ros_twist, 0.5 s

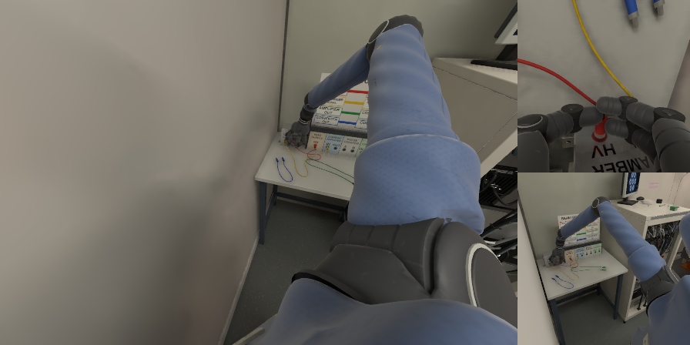R 773 -873 46, 26 4 -96, 79 56 24, 0, tips 0 -13 159, 15 0 159, -15 12 161. Base. Head -39 40. Camera 121 -61 662, 60 -47 -65, -62 -78 0

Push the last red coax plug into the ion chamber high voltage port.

twist: {linear: {x: -0.003, y: 0.004, z: -0.002}, angular: {x: 0.00, y: 0.00, z: 0.00}}
gripper: {position: 0.000}
thumb: {thumb_x: 0.000, thumb_y: 0.011, thumb_z: -0.010}
index: {index_x: 0.000, index_y: -0.008, index_z: -0.006}
middle: {middle_x: 0.000, middle_y: -0.010, middle_z: -0.008}
cmd_vel: {linear: {x: 0.000, y: 0.000}, angular: {z: 0.000}}
head: {pan: 0.00, tilt: 0.00}
